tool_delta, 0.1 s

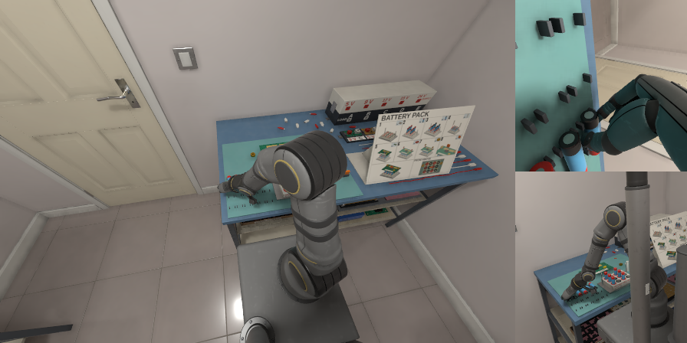R -124 630 408, 1 73 69, -97 17 -17, 8, tips 12 22 105, 13 50 106, 5 36 63. Base. Camera 652, 0 79 61, 100 0 0

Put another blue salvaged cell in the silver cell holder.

R493498493500501500492t501509498i501493498m500500499 B500500500
